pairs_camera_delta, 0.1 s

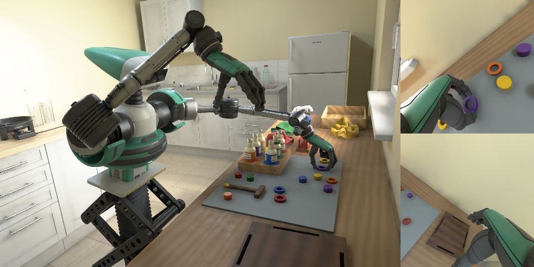R 95 -72 701, 7 96 28, 88 7 -47, 96, tips 15 -12 123, 21 106 124, 4 106 125, -13 107 122, -28 104 102. L 505 137 1154, 8 96 26, -88 -6 47, 33, tips 15 -21 124, 24 -69 125, 7 -70 125, -10 -40 63, -21 -39 57. Base. Camera 509, -8 -96 -27

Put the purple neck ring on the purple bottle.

R: position x=+0 y=+0 z=+0 | L: position x=-2 y=-31 z=-9 rotation rx=-0.1 ry=+0.0 rz=-0.1 grip=-15 thumb thumb_x=+1 thumb_y=-15 thumb_z=-3 index index_x=-1 index_y=+8 index_z=-1 middle middle_x=+0 middle_y=+7 middle_z=-2 ring ring_x=+0 ring_y=+0 ring_z=-2 little little_x=+1 little_y=+0 little_z=-2 | base forward=+0 left=+0 turn_left=+0.0
